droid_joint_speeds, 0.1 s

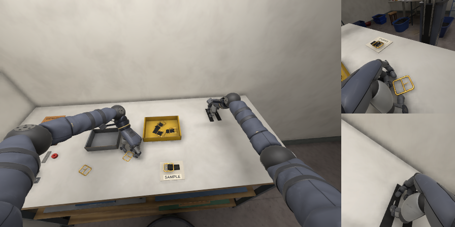R joints 49 22 -33 52 42 -54 5, 719 -250 15, -1 11 -99, 99 10 0, 12, tips 15 27 124, 15 65 125, 6 44 74, -10 41 66, -21 39 60. L joints 68 34 -96 65 120 -86 -85, 440 205 -3, -37 19 -91, 46 89 0, 28, tips 16 -17 107, 16 -76 108, 6 -44 74, -10 -40 66, -22 -39 60. Torso joints 769. Base. Head 0 46. Camera 128 1 622, 70 0 -72, 0 -100 0

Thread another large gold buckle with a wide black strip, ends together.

[0.00, 0.00, 0.00, 0.00, 0.00, 0.00, 0.00, 0.87, 0.000, 0.000, 0.000, 0.004, -0.016, 0.005, 0.000, 0.000, 0.000, 0.000, 0.000, 0.000, 0.000, 0.000, 0.000, 0.00, 0.00, 0.00, 0.00, 0.00, 0.00, 0.00, 0.73, 0.000, 0.000, 0.000, 0.002, 0.017, -0.008, 0.000, 0.000, 0.000, 0.000, 0.000, 0.000, 0.000, 0.000, 0.000, 0.000, 0.000, 0.000, 0.00, 0.00, 0.00]
